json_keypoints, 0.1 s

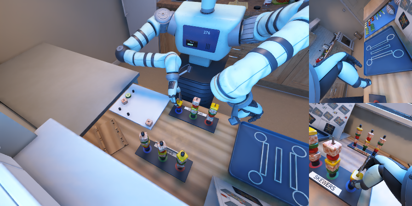R 425 34 80, -1 41 -91, 100 2 0, 17, tips 13 18 104, 13 58 106, 6 36 57. L 496 295 200, -4 -2 -100, 55 -84 0, 27, tips 13 -12 105, 13 -67 105, 5 -37 62. Base. Camera 857 199 634, -52 -38 -77, -51 86 -8
{"right": {"points": [425.8, -15.4, 189.5, 406.4, 34.0, 80.3, 443.4, 34.7, 80.3], "thumb": [13.1, 17.6, 104.4], "index": [12.8, 58.0, 105.9], "middle": [5.6, 36.4, 56.8]}, "left": {"points": [500.7, 298.2, 319.9, 509.2, 275.6, 200.0, 483.4, 315.2, 200.0], "thumb": [13.2, -11.9, 104.7], "index": [12.6, -66.7, 105.4], "middle": [5.2, -36.8, 62.1]}, "base": [0.0, 0.0, 0.000]}

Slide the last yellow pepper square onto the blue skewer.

{"right": {"points": [425.3, -17.3, 189.0, 404.8, 32.1, 79.8, 443.8, 32.8, 79.8], "thumb": [13.1, 15.6, 104.4], "index": [12.9, 58.6, 105.7], "middle": [5.6, 36.4, 56.9]}, "left": {"points": [500.6, 298.1, 319.9, 509.2, 275.4, 200.0, 483.3, 315.3, 200.0], "thumb": [13.3, -11.5, 104.7], "middle": [5.2, -36.9, 61.9]}, "base": [0.1, 0.0, 0.000]}
